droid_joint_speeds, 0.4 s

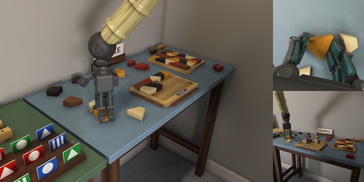R joints 140 -8 7 99 3 -40 -26, 762 -92 34, 0 0 -100, 56 -83 0, 56. Torso joints 475. Camera 440 600 530, 25 -84 -48, -95 -31 4

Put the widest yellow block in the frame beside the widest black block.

[0.03, 0.01, 0.00, 0.01, 0.00, -0.03, 0.00, 0.63, 0.000]
